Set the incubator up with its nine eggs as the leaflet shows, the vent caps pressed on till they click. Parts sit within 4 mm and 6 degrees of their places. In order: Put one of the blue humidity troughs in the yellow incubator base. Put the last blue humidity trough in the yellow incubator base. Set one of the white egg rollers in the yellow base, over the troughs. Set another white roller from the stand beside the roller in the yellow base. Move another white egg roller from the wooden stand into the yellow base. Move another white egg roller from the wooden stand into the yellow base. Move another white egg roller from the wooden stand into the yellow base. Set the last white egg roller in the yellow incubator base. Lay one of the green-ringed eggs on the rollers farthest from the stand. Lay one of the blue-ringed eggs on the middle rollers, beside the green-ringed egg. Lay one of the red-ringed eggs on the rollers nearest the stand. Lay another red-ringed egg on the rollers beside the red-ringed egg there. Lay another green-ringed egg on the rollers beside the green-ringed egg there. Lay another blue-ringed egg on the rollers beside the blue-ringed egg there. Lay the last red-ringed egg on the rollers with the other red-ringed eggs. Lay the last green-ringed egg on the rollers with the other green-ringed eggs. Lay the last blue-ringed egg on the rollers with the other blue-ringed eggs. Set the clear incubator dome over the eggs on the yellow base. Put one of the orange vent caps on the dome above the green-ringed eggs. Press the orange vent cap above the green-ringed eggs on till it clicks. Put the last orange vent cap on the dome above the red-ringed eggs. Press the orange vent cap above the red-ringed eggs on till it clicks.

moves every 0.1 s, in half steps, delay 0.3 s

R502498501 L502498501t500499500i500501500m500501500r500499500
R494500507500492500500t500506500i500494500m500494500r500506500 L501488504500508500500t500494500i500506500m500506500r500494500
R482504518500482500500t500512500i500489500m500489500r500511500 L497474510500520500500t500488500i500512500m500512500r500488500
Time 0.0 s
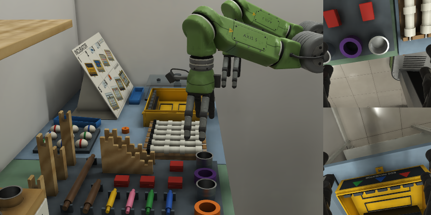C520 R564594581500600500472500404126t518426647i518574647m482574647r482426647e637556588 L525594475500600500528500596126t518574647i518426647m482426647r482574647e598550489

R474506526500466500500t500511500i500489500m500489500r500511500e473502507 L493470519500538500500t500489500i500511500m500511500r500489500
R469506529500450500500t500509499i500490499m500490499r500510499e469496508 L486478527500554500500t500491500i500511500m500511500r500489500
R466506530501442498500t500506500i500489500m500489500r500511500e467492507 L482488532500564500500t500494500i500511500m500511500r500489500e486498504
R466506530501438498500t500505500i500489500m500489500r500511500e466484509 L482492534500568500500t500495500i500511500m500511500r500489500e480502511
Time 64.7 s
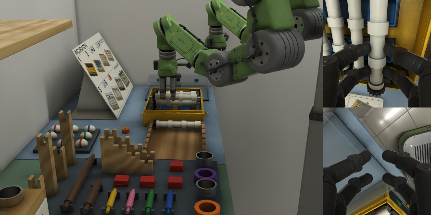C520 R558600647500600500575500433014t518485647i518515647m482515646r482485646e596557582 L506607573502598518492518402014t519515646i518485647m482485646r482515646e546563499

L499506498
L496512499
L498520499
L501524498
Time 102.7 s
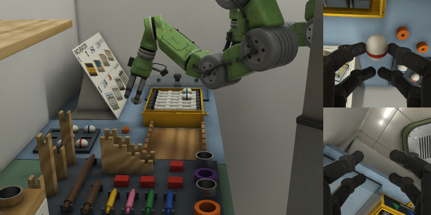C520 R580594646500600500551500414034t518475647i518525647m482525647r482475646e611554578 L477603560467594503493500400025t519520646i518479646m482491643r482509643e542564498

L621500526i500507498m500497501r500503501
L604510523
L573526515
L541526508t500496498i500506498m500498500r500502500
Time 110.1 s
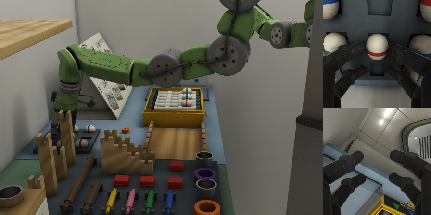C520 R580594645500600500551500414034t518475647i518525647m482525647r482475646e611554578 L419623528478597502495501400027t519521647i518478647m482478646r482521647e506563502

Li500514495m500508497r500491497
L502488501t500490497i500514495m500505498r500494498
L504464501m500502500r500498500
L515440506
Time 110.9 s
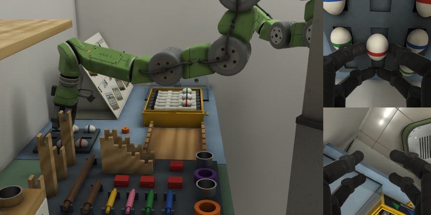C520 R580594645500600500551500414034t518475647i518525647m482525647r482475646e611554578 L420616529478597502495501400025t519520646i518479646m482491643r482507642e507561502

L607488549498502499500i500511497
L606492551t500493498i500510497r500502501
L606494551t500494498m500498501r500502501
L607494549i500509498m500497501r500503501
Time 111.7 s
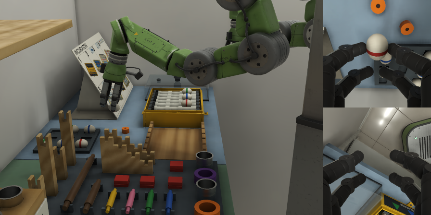C520 R580594645500600500551500414034t518475647i518525647m482525647r482475646e611554578 L458605547476597501494500400025t519520647i518479647m482487644r482511644e532562501

L606494551t500493498i500511497
L606494551
L607498549i500510497
L598506545t500494498i500509497m500499500r500501500
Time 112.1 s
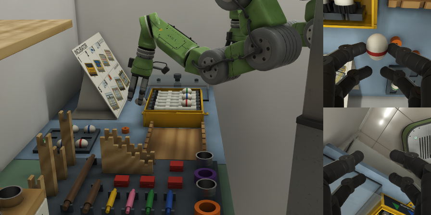C520 R580594645500600500551500414034t518475647i518525647m482525647r482475646e611554578 L480603557477597502493500400025t519520647i518479647m482486645r482513644e542561498

L574520534501502498500i500508497
L546526520t500495498m500498500r500502500
L521518506m500499500r500501500
Lt500493498i500510497m500501500r500499500
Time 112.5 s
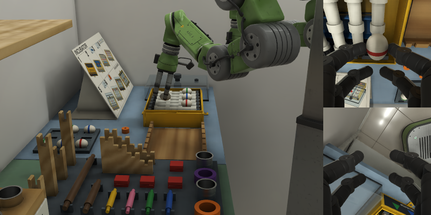C520 R580594646500600500551500414034t518475647i518525647m482525647r482475646e611554578 L501603567477597502493500400025t519520647i518479647m482487644r482512644e546559497

Lt500490497i500513496m500505498r500495498
L501500498i500514496m500506498r500494498
L501502498
L501510498t500491497i500513496m500501500r500499500
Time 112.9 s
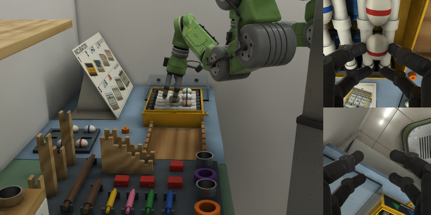C520 R580594646500600500551500414034t518475647i518525647m482525647r482475646e611554578 L507606570478597502492500400025t519520647i518479646m482485644r482513644e547559497

Re500498500 L498518499t500493498i500511497m500498501r500502501e499516504
L498522499t500494498i500509497m500496501r500504501
L501518498i500508498m500495502r500505502
L501508498t500495499i500507498
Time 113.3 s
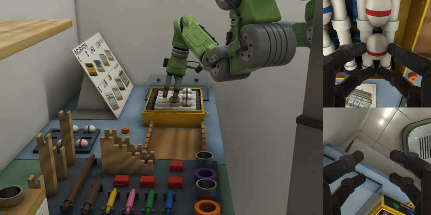C520 R580594646500600500551500414034t518475647i518525647m482525647r482475646e611554578 L507607570478597502492500400025t519520647i518479647m482491643r482508643e547560497

Lt500494498i500508498
Li500509498m500500499r500500499
Li500508498
Lt500496499i500505499m500501500r500499500
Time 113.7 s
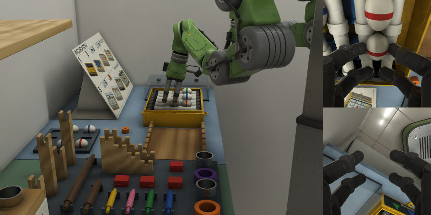C520 R580594646500600500551500414034t518475647i518525647m482525647r482475646e611554578 L507611570478597502492501400025t519521647i518479647m482486645r482512644e547562497

Lt500499500i500501500m500499501r500501501
Lt500501500i500499500
Lt500502500i500498500m500498501r500502501
Lt500502500i500498500m500497500r500503500
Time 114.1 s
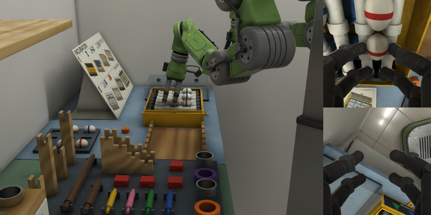C520 R580594646500600500551500414034t518475647i518525647m482525647r482475646e611554578 L507611570478598503492501400026t519521647i518479647m482486644r482512644e547562497

Lt500502500i500497500m500496500r500504500
Lt500503499i500495500m500493500r500508500
Li500494500m500493501r500509501
Lm500494501
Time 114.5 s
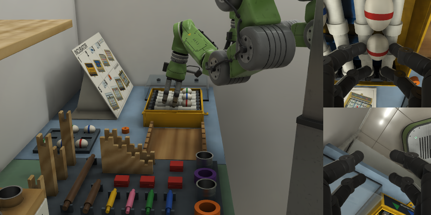C520 R580594646500600500551500414034t518475647i518525647m482525647r482475646e611554578 L507611570478598502492501400030t519523647i518478646m482484645r482514645e547562497

Li500501500m500496501r500505501
L501494498r500503501
L501482498t500499500
L491468493
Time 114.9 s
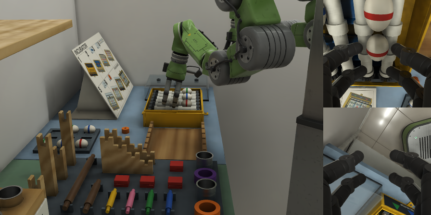C520 R580594646500600500551500414034t518475647i518525647m482525647r482475646e611554578 L507611570478598502492500400038t519526646i518472647m482477646r482523645e547562497

L468458480
L440460464
L418478452
L408498444498498501500
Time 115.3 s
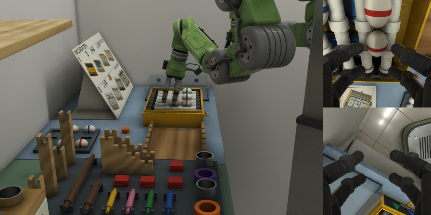C520 R580594646500600500551500414034t518475647i518525647m482525647r482475646e611554578 L506608570478597502492501400035t519525646i518474647m482475646r482525646e546561497

L404508443
L401508445499498502500
L401508445
L404508443
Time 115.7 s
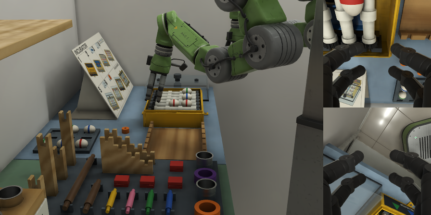C520 R580594645500600500551500414034t518475647i518525647m482525647r482475646e611554578 L491603562478598502492500400035t519525646i518474646m482475646r482525646e544560497

L404510443
L404508443499498502500
L403508445
L403508445
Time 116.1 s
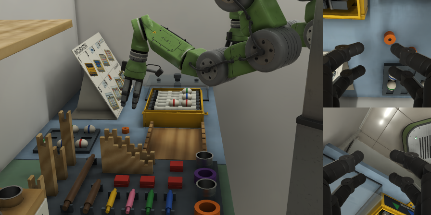C520 R580594646500600500551500414034t518475647i518525647m482525647r482475646e611554578 L470605550478598502493500400035t519525646i518474646m482475646r482525646e538562498

L403508445
L403508445499498502500
L403508445
L401506445
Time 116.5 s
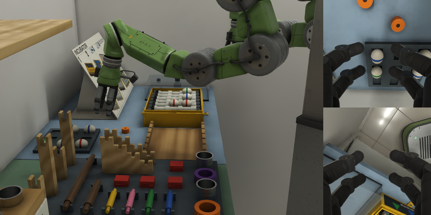C520 R580594646500600500551500414034t518475647i518525647m482525647r482475646e611554578 L449607539478598501494500400035t519525646i518474646m482475646r482525646e528562500

L403506445
L403508445
L405514446501498502500
L414520451
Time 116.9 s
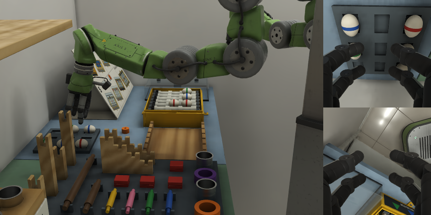C520 R580594645500600500551500414034t518475647i518525647m482525647r482475646e611554578 L429609528479598501494500400035t519525646i518474646m482475646r482525646e514560500

L438528463
L464528479
L486516492
hold
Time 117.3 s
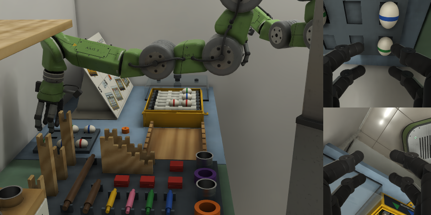C520 R580594645500600500551500414034t518475647i518525647m482525647r482475646e611554578 L409612517479598502495501400035t519525646i518474646m482475646r482525646e498556499

hold
hold
hold
L501516502
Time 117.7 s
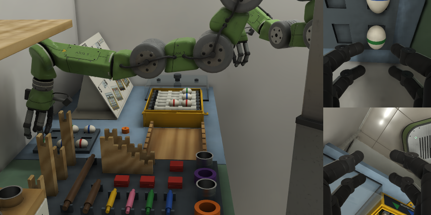C520 R580594645500600500551500414034t518475647i518525647m482525647r482475646e611554578 L404616514478598502495501400035t519525646i518474646m482475646r482525646e493555498

L499530504
L501532502
L502524501
L502514499
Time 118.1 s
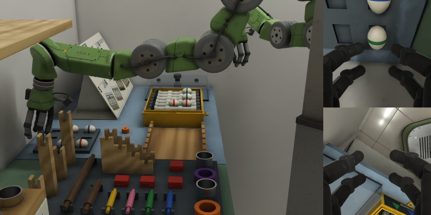C520 R580594645500600500551500414034t518475647i518525647m482525647r482475646e611554578 L404617515478597502495501400035t519525646i518474646m482475646r482525646e494556498

hold
hold
hold
L502498501498500499500
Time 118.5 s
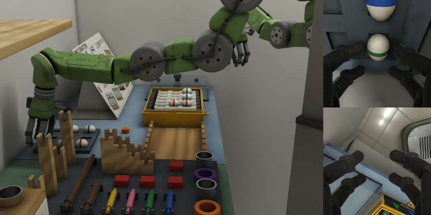C520 R580594645500600500551500414034t518475647i518525647m482525647r482475646e611554578 L404623515478597502495500400035t519525646i518474646m482475646r482525646e493557498

Lt500498500i500503500m500502500r500498500
Lt500496500i500505500m500504500r500496500
Lt500496500r500496500
Lt500496500i500505500m500504500r500496500
Lt500499500i500502500m500501500r500499500
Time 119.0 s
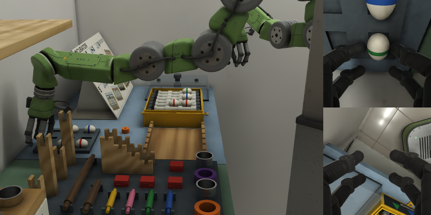C520 R580594645500600500551500414034t518475647i518525647m482525647r482475646e611554578 L403623515478598501495500400034t519525646i518475647m482475646r482525646e493557499

Lt500496499i500507498m500505499r500495499
Lt500493498i500512496m500509497r500490497
Lt500491497i500514495m500511496r500489496
L502494499t500489497i500514496m500510497r500490497
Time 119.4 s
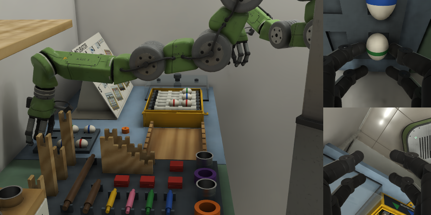C520 R580594645500600500551500414034t518475647i518525647m482525647r482475646e611554578 L403623515478598501495500400027t519522647i518478647m482480646r482521646e493557499

L504476499
L508456502i500514496
L524432519t500491497m500500501r500499500
L547424538t500493497i500512496m500497501r500503501
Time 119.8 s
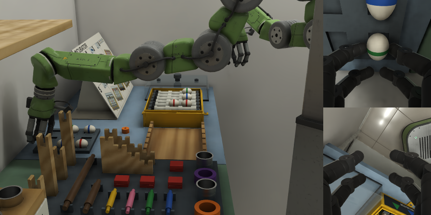C520 R580594645500600500551500414034t518475647i518525647m482525647r482475646e611554578 L403623515478598501495500400025t519521646i518480646m482490643r482510643e493557499

L570440560500502500500t500494498i500510497m500495502r500505502
L587466575t500495499i500508498m500494502r500506502
L595486581m500496501
L595492581t500493498i500509497m500499500r500501500
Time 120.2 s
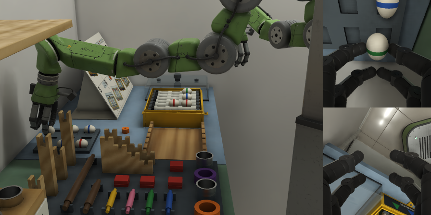C520 R580594645501600500551500414034t518475647i518525647m482525647r482475646e611554578 L408611519477597501495500400025t519520647i518479647m482492643r482508643e497555500

L595494581
L595494581
L595494581501502498500
L595494581
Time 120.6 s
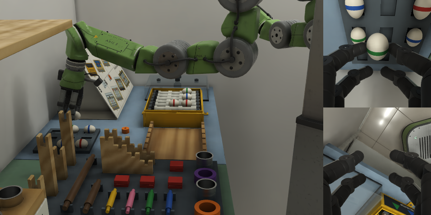C520 R580594645500600500551500414034t518475647i518525647m482525647r482475646e611554578 L427606535477597501495500400026t519521647i518479647m482487644r482513644e511558504

L595494581
L595496581
L595494581i500510497m500501500r500499500
L593494581502502499500
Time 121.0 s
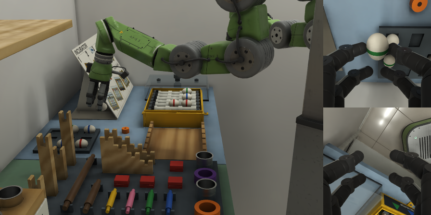C520 R580594645500600500551500414034t518475647i518525647m482525647r482475646e611554578 L446605551477597501494499400025t519521647i518479647m482487644r482513644e522558507

L593494581e526496524
L596494579e523498529
L596494579
L593494581t500494498i500509498m500499500r500501500
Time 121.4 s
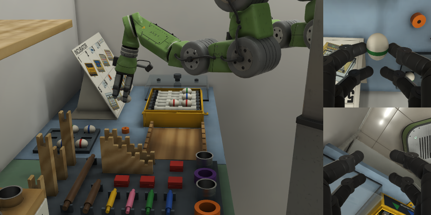C520 R580594646500600500551500414034t518475647i518525647m482525647r482475646e611554578 L466604568477597501493500400025t519521647i518479647m482487644r482512644e530557510

L591494580501502498500i500508498
L592494578
L593496576
L587502573i500510497
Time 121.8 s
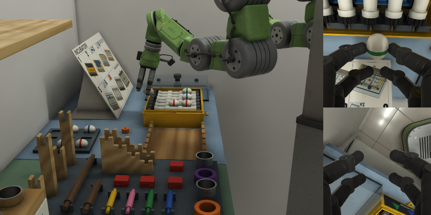C520 R580594646500600500551500414034t518475647i518525647m482525647r482475646e611554578 L486603585477597501493500400025t519521647i518479647m482488644r482512644e535556517

L566516554
L543524533
L519518514t500493498m500501500r500499500
hold
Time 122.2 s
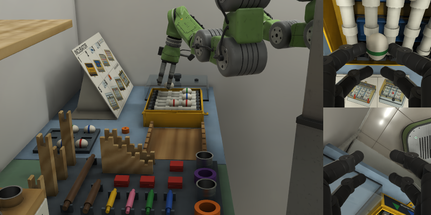C520 R580594646500600500551500414034t518475647i518525647m482525647r482475646e611554578 L505603601477597501492499400026t519521647i518479647m482487644r482513644e539552527

hold
L499500496t500494498
Li500509497m500499500r500501500
L497506497t500495498
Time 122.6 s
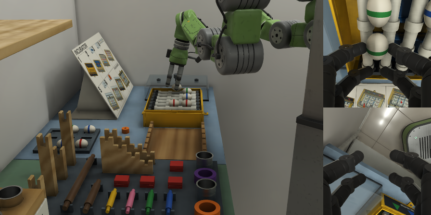C520 R580594646500600500551500414034t518475647i518525647m482525647r482475646e611554578 L510606606478597501492500400025t519520647i518479647m482487644r482512644e541552530

L495514496i500508497r500502500
L495520496t500494498i500509497r500501500
L497522497t500491497i500511497m500503499r500497499
L499514498t500490496i500514496m500505498r500494498
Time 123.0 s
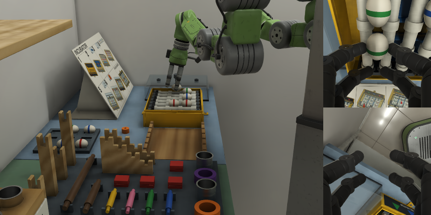C520 R581594646500600500551500414034t518475647i518525647m482525647r482475646e611554578 L510607606478598502492500400026t519521647i518479647m482487644r482513644e541553530

Lt500489496m500506498
hold
Lt500490497m500501500
Lt500493498i500510497r500500501
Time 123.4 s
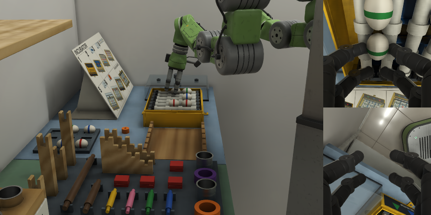C520 R580594646500600500551500414034t518475647i518525647m482525647r482475646e611554578 L509611606478598502492500400025t519521647i518480646m482489644r482511643e541554530

Lt500498499i500503499r500501500
Lt500501500i500499500m500499500
Li500498500m500498500r500502500
Lt500501499i500498500m500497500r500503500
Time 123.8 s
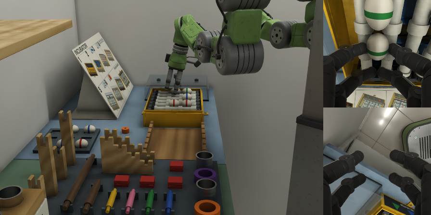C520 R580594646500600500551500414034t518475647i518525647m482525647r482475646e611554578 L509611606478598502492500400025t519521647i518480646m482492643r482508643e540554530

Lt500502499i500497500m500496500r500503500
Lt500504500i500495500m500492501r500507501
Lm500489503r500511503
Lt500501501i500496501m500489503r500511503
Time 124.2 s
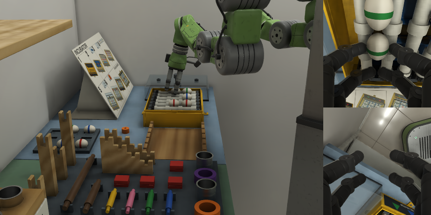C520 R580594646500600500551500414034t518475647i518525647m482525647r482475646e611554578 L509611606478598502492500400029t519523647i518478646m482491643r482510643e541554530

Lm500492502r500509502
L501494498i500501500m500495501r500505501
L501480498m500497501r500503501
L496466493
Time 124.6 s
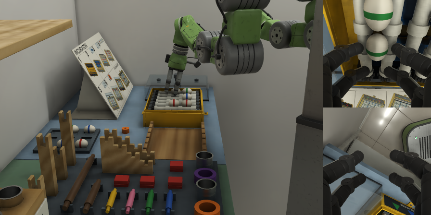C520 R580594646500600500551500414034t518475647i518525647m482525647r482475646e611554578 L509611606478598502492500400037t519526647i518473646m482480645r482520645e541554530

L473458469
L446462441
L427478421
L417496412
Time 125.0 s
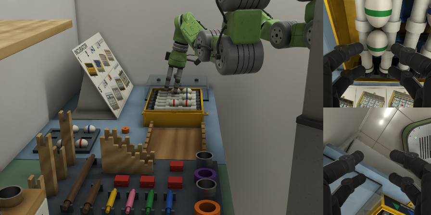C520 R580594646500600500551500414034t518475647i518525647m482525647r482475646e611554578 L509608606478598502492500400036t519526647i518474646m482475646r482525646e540553529

L416506409
Re499498502 L416508409499498502500e486524454
L416510409
L416510409
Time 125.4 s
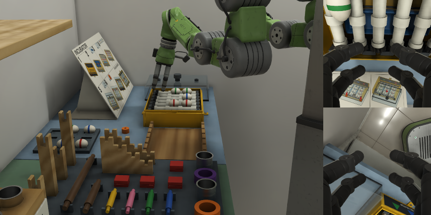C520 R580594646500600500551500414034t518475647i518525647m482525647r482475646e611554578 L495603592478598502492501400036t519526647i518474646m482475646r482525646e537554519

L417508412
L417508412498498499500
L415508411
L416508409499498502500
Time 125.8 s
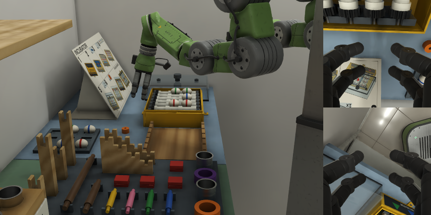C520 R580594646500600500551500414034t518475647i518525647m482525647r482475646e611553578 L477605573478598502493501400036t519526647i518474646m482475646r482525646e534558510

L416508409
L417508412499498502500
L417508412
L417506412
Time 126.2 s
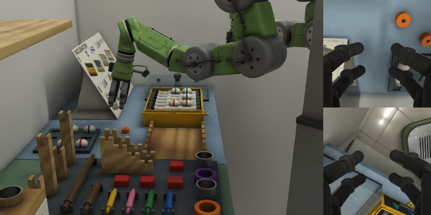C520 R580594646500600500551500414034t518475647i518525647m482525647r482475646e611553578 L459607555479598502494501400036t519526647i518474646m482475646r482525646e530560504

L415506411499498502500
L415508411
L417512412
L424518418
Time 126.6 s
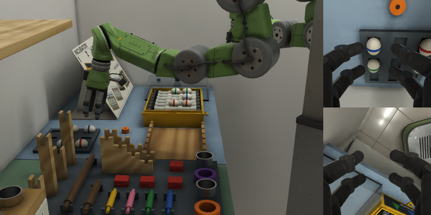C520 R580594645500600500551500414034t518475647i518525647m482525647r482475646e611553578 L441609537479598502494501400036t519526647i518474646m482475646r482525646e522561501

L442524440
L465530463
L486520484
hold
